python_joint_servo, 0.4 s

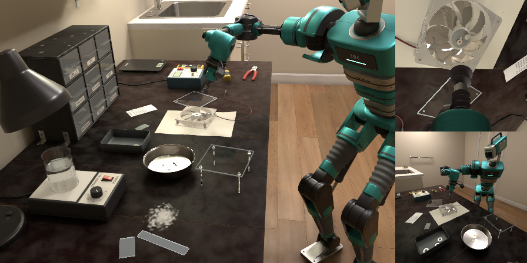R joints 100 80 -63 109 -110 82 132, 449 -358 104, 37 -16 -92, 90 -21 39, 40. Torso joints 323. Camera 1144 659 625, -48 -74 -48, -82 56 -5
arm.servo_j([1.751, 1.395, -1.094, 1.901, -1.918, 1.436, 2.304])
arm.gripper.move(0.040)
torso.move(0.323)

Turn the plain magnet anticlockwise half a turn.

arm.servo_j([1.738, 1.438, -1.092, 1.910, -1.908, 1.406, 2.282])
